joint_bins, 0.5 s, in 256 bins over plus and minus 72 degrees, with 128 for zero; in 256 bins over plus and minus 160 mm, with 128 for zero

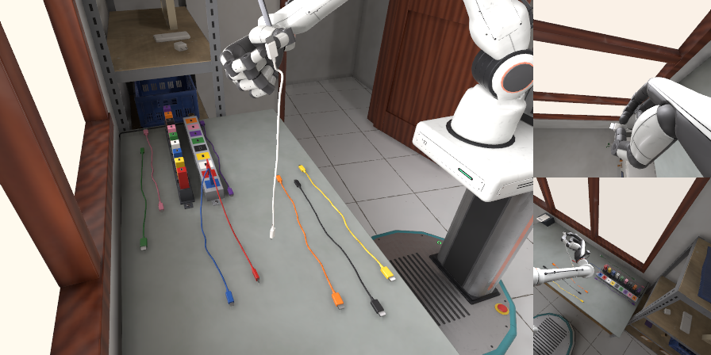R joints 19 29 97 -52 -102 -155, 695 82 463, -10 94 33, 90 22 -38, 1, tips 24 49 156, 26 80 158, 9 64 89, -14 61 79, -31 59 72. Torso joints 566. Base. Camera 881 637 651, -25 -76 -61, -95 31 0

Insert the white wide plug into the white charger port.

128 129 130 134 125 132 1 128 128 128 128 128 128 128 128 128 128 128 128 128 128 128 128 128 128 128
